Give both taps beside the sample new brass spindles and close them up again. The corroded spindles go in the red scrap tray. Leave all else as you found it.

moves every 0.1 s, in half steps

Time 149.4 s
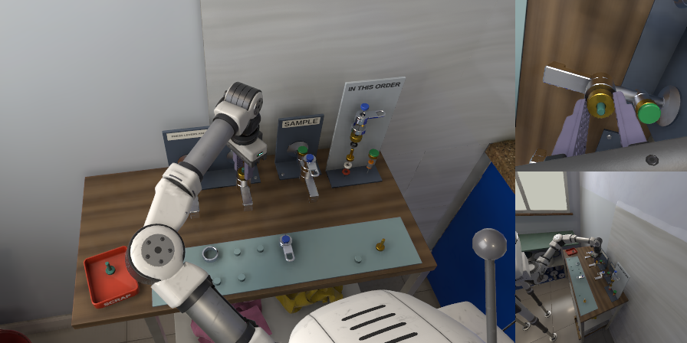C550 R497705423499600501426499568028e461663340

R501496498499384497500
R501496498499384497500e499506504
R501496498499384497500e497506503
R501498498499384497500e499502502
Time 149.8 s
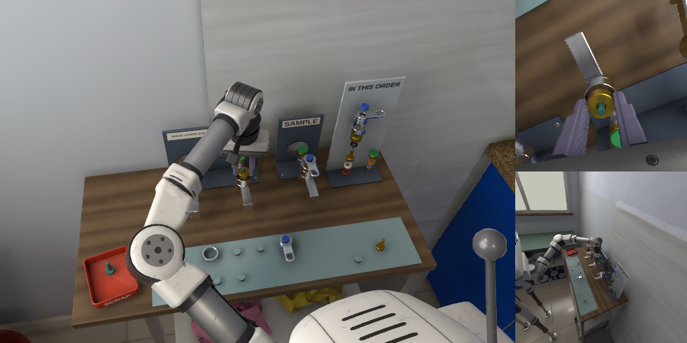C550 R497705423499600501400499491028e461664340

R501496498499384496500e499504502
R501498498499384496500
R501496498499384496500e497506501
R501498498499382496500e497504501
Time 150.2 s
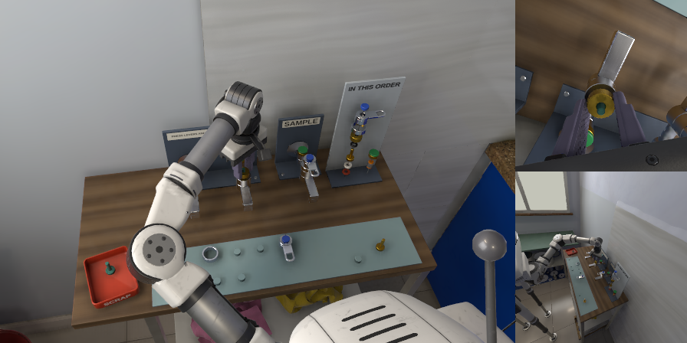C550 R497705423499600500440499420028e461663340

R503496499499384497500e496508501
R503496499501384498500e496504499
R503498499501384498500e499498497
R501496498501384498500e498502499
